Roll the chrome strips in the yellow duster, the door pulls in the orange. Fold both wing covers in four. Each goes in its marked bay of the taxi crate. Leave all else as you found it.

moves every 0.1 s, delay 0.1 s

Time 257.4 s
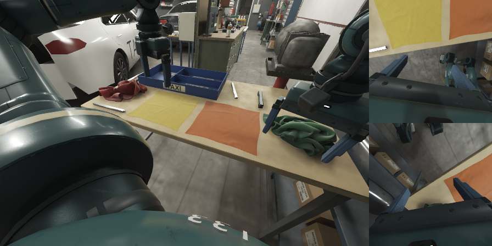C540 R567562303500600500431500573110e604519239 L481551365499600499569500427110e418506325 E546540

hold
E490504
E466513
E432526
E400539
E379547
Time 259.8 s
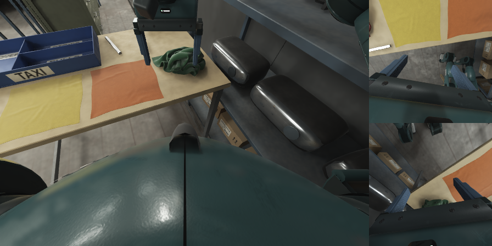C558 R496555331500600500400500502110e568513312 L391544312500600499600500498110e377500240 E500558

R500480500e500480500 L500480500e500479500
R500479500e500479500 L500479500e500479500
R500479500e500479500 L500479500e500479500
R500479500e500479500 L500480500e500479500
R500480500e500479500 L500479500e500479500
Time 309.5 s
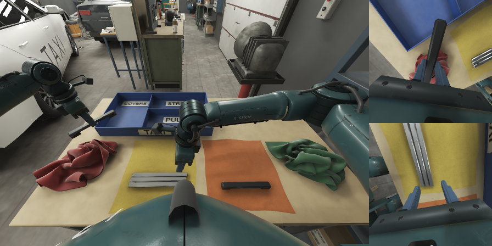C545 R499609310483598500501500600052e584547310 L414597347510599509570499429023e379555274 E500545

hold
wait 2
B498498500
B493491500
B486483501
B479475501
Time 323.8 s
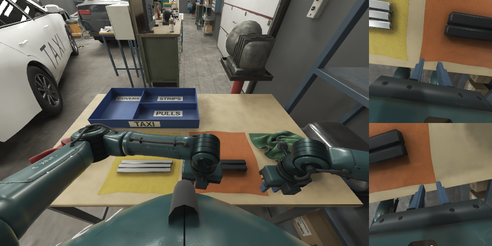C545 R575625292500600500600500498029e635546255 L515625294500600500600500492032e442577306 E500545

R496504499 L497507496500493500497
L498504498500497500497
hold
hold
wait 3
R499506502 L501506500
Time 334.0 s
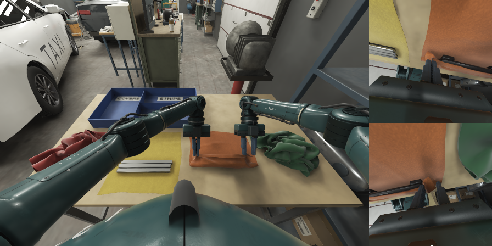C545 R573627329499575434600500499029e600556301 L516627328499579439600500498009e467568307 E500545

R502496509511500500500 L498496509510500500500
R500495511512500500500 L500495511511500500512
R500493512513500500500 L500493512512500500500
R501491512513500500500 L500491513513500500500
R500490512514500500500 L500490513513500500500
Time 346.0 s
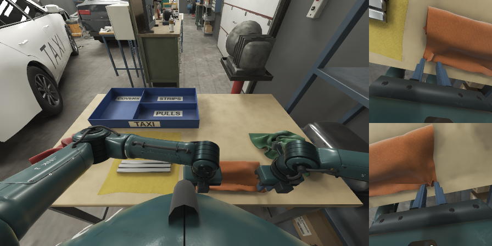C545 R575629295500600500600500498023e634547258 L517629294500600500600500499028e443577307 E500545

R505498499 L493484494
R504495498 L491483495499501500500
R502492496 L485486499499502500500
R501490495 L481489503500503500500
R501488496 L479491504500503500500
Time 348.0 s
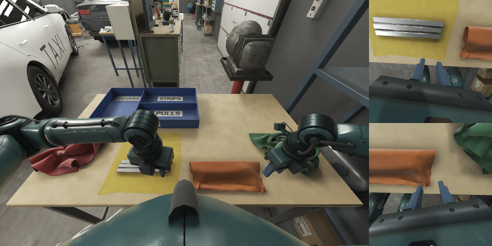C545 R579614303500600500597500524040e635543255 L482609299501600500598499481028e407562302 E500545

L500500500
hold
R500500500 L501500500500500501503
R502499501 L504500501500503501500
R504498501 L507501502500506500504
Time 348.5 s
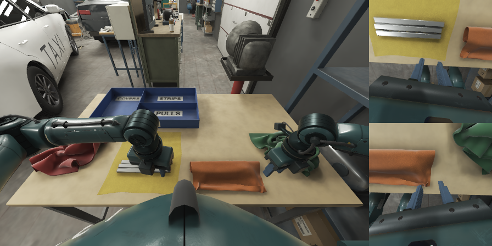C545 R580614303500600500597500524040e635543255 L482609299500600500598500480031e408562302 E500545

R507496502 L512501504500509500500
R509495503 L517501505500511500505
R512494504 L521501506500514500500
R514493504 L523501507500516500505
R514493504 L524501507500517500500
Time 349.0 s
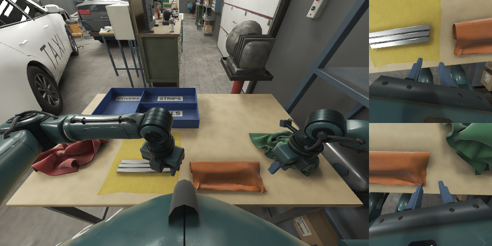C545 R584612304500600500597500524040e636542252 L490609302500600500592500461044e415563306 E500545

R514493504 L525502507500517500505
R514493504 L524502507500517500500
R514493504 L524501507500518500504
R514493504 L524501507500517500500
R514493505 L525501507500517500505
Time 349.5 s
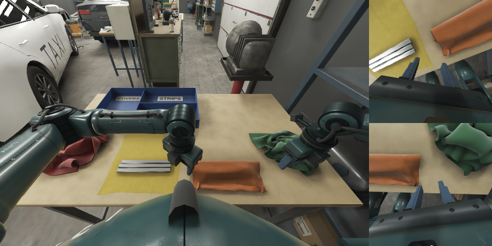C545 R593607307500600500597500524040e637541247 L505610306500600500573500431054e430562311 E500545

R514494505 L525501507500517500500
R514493504 L524501507500517500505
R514493504 L524502507500517500500
R514494505 L524502507500517500505
R514495505 L524502507500517500500
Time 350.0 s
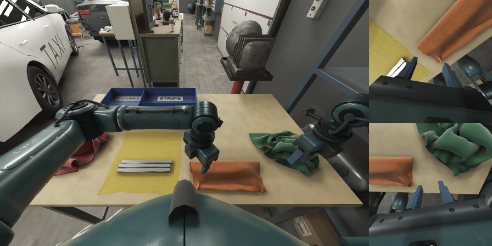C545 R600604309500600500597500524040e637541244 L518611309499600500547500412069e443560313 E500545

R514494504500499500500 L525503506500517500500
R514494505500498500500 L529505506500517500500
R515495505500498500500 L533507507500517500505e532497498
R515496506500498500500 L534510507500517499500e533496497
R515496506500497500500 L533512506500517499500
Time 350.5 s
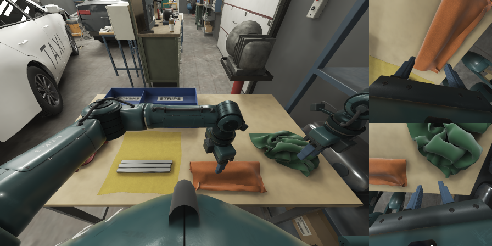C545 R608601312500600500596500527040e637541242 L534615313499600499517500402074e459559312 E500545

R514496506500497500500 L530516505500516500500
R514497505500497500500 L525521504501513500500
R513498505500497500500 L516528503501507499500
R512498505 L507532501
R509498504500498499500 L502527501500500500500
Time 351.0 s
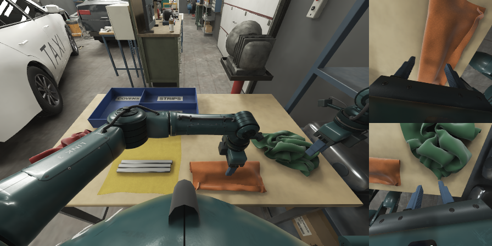C545 R615599314499600500595501532040e637541242 L545627314500600500499500400074e471563308 E500545

R506499502 L500519500
L500510500
hold
R500500500
hold
L500500500500500500494
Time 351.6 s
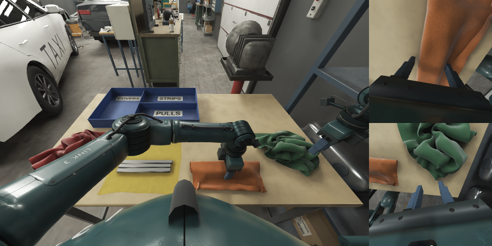C545 R617599315500600500594500533040e637541243 L545632314499600500499500400074e472566307 E500545

hold
L500500500500500500494
hold
L500500500500500500494
hold
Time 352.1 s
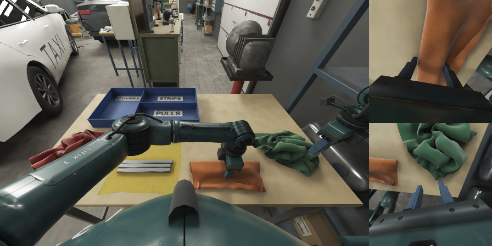C545 R617599315500600500594500533040e637541243 L545632314499600500499500400060e472566307 E500545

L500500500500500500494
hold
L500500500500500500494
hold
L500501500500500500494
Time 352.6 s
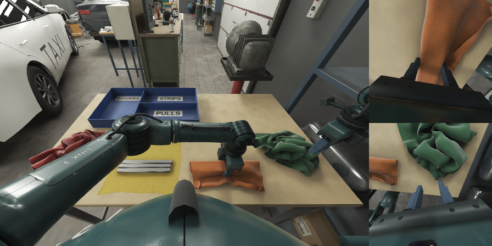C545 R617599315500600500594500533040e637541243 L545632314499600500499500400050e472566307 E500545

hold
L500501499500500500494
L500500500501500500494
L500500501500500500500
hold
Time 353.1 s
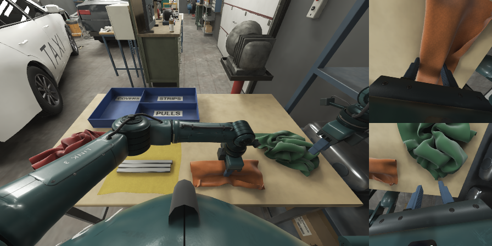C545 R617599315500600500594500533040e637541243 L545632314499600499499499400050e472566307 E500545

hold
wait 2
L500494500
L500487501
L500480502
L500475504
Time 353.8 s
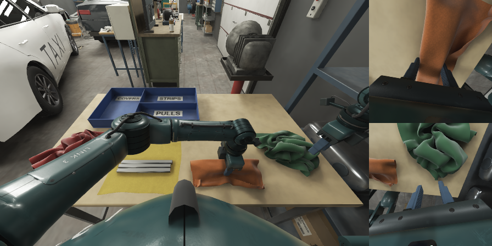C545 R617599315500600500594500533040e637541242 L545630315499600500499500400050e471565307 E500545

L498474508
L496477512
L494480516
L494483520
L493487522
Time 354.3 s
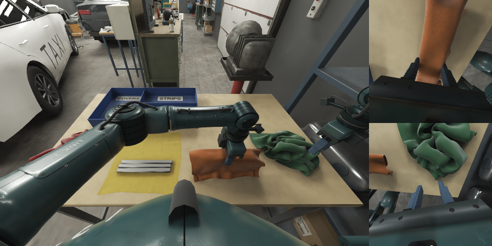C545 R617599315500600500594500533040e637541242 L544618320500600500499500400050e470559309 E500545

L492489523500500499500
L491489524
L492489523
L493491518
L495494513
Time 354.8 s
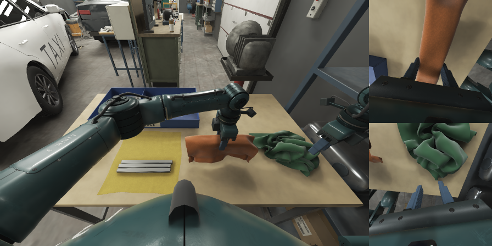C545 R617599315500600500594500533040e637541242 L539611333500600500499500400050e468555311 E500545

L497497507
hold
hold
hold
hold
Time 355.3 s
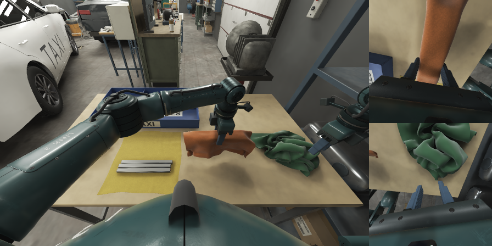C545 R617599315500600500594500533040e637541242 L538610336500600500499500400050e467554311 E500545

L500499500
hold
hold
hold
hold
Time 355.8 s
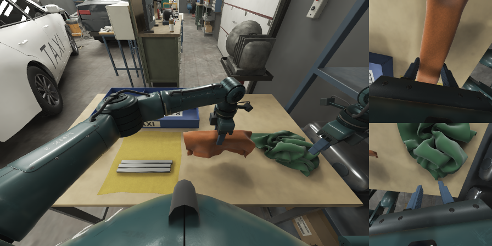C545 R617599315500600500594500533040e637541242 L538610336500600500499500400050e467554311 E500545

hold
L498496501
L494491502e494492503
L490485504
L486481507
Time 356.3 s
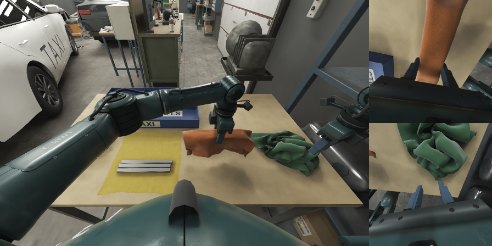C545 R617599315500600500594500533040e637541242 L537608337500600500498500400050e465552312 E500545

L482479509
L477479511
L473483513
L472489516500500501500
L471494517
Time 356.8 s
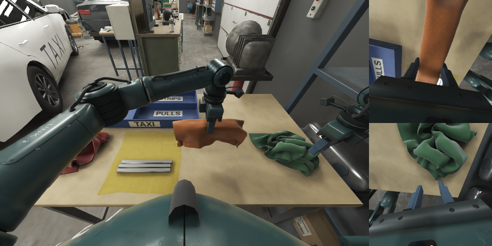C545 R617599315500600500594500533040e637541243 L527598342500600500499500400050e457548314 E500545

L471496517
L470497517
L470497518
L470498518e480495500
L471498517
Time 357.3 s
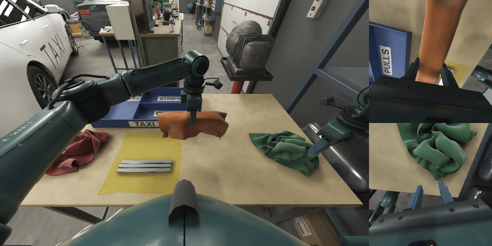C545 R617599315500600500594500533040e637541242 L511596351500600500499500400050e446547315 E500545

L471497517
L471497517
L473498516
L477498514
L483498510
